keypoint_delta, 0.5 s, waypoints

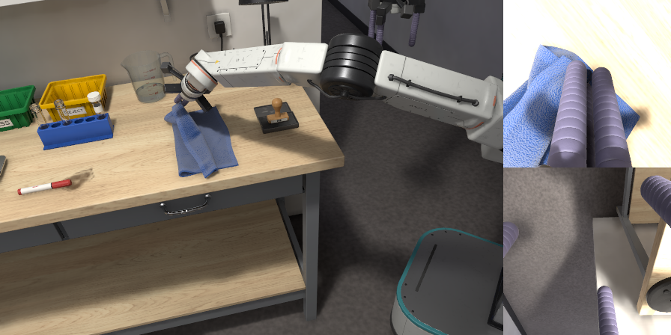R 329 494 1090, 0 100 0, -56 0 -83, 116. L -269 626 1099, -47 66 59, 34 -48 81, 8. Camera 1605, -5 64 77, 100 9 0

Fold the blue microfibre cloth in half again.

R500500500500500501500500501 L503503501503508495506498509
